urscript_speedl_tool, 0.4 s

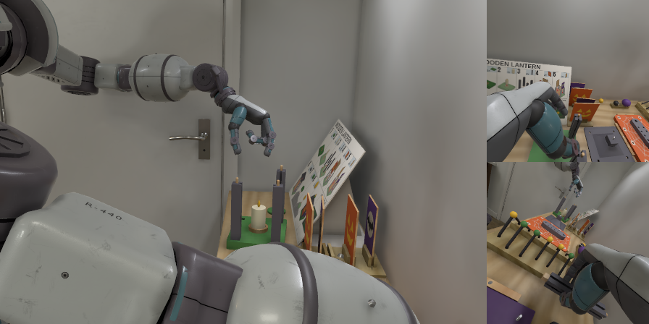R 202 518 517, 7 99 15, 8 -15 98, 20, tips 21 36 153, 29 76 154, 6 77 154. L 33 328 1287, 2 79 -62, -99 -8 -15, 38, tips 21 -17 153, 21 -98 155, 9 -54 93. Base. Camera 1414, 1 27 96, 100 -2 0

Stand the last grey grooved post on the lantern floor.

speedl(in_tool([0.040, 0.178, -0.137, -0.16, -0.24, -0.60]), a=5) # right
rq_move(243) # right
set_thumb([0.000, 0.000, 0.000]) # right
set_index([0.000, 0.000, 0.000]) # right
set_middle([0.000, 0.000, 0.000]) # right
speedl(in_tool([0.160, -0.021, 0.153, -0.49, -0.09, 0.26]), a=5) # left
rq_move(172) # left
set_thumb([0.000, 0.000, 0.000]) # left
set_index([0.000, 0.000, 0.000]) # left
set_middle([0.000, 0.000, 0.000]) # left
set_base([0.000, 0.000, 0.000])
